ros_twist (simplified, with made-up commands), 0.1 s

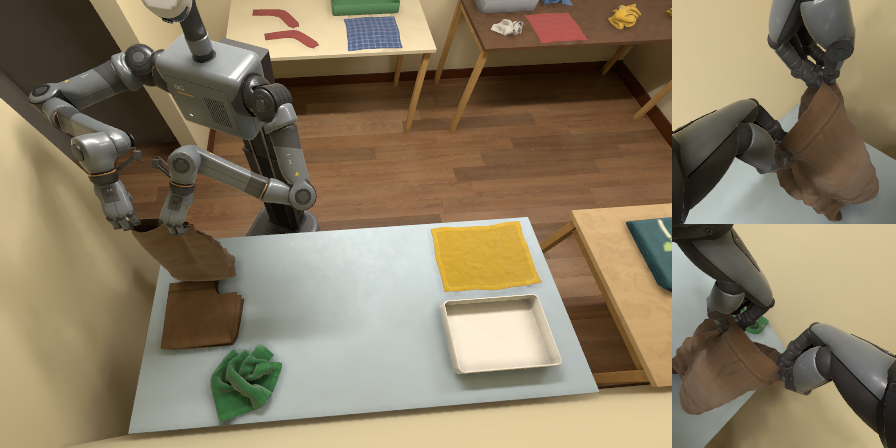R 527 -28 510, 9 -17 -98, 71 70 -6, 0, tips 16 46 120, 24 54 124, 6 54 123, -13 50 121. L 480 67 459, 8 -17 -98, -99 -16 -5, 1, tips 14 -35 124, 24 -51 125, 6 -54 127, -13 -48 121. Base. Camera 720 690 1329, -43 -18 -88, -37 93 0

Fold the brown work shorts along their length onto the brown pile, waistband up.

right_twist: {linear: {x: 0.081, y: 0.024, z: -0.083}, angular: {x: 0.00, y: 0.00, z: 0.00}}
right_gripper: {position: 0.000}
right_thumb: {thumb_x: 0.000, thumb_y: 0.000, thumb_z: 0.000}
right_index: {index_x: 0.000, index_y: 0.000, index_z: 0.000}
right_middle: {middle_x: 0.000, middle_y: 0.000, middle_z: 0.000}
right_ring: {ring_x: 0.000, ring_y: 0.000, ring_z: 0.000}
left_twist: {linear: {x: 0.076, y: 0.028, z: -0.074}, angular: {x: 0.09, y: 0.04, z: -0.01}}
left_gripper: {position: 0.000}
left_thumb: {thumb_x: 0.000, thumb_y: 0.000, thumb_z: 0.000}
left_index: {index_x: 0.000, index_y: 0.000, index_z: 0.000}
left_middle: {middle_x: 0.000, middle_y: 0.000, middle_z: 0.000}
left_ring: {ring_x: 0.000, ring_y: 0.000, ring_z: 0.000}
cmd_vel: {linear: {x: 0.000, y: 0.000}, angular: {z: 0.00}}
